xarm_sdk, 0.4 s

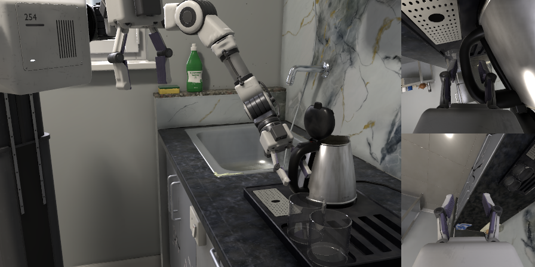R 669 -258 390, 11 -1 -99, 33 94 3, 61. L 791 161 108, 64 -40 -66, 68 68 25, 46. Camera 1056 -725 470, -50 82 -27, 85 52 -1
right.set_servo_cartesian([668.7, -257.6, 389.5, 178.3, 6.2, 160.7])
right.set_gripper_position(541)
left.set_servo_cartesian([791.1, 161.1, 108.3, 158.9, 45.3, 119.6])
left.set_gripper_position(405)

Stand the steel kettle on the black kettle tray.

right.set_servo_cartesian([670.2, -257.3, 388.9, 178.3, 6.2, 160.7])
right.set_gripper_position(540)
left.set_servo_cartesian([789.8, 162.6, 107.4, 162.4, 46.7, 125.1])
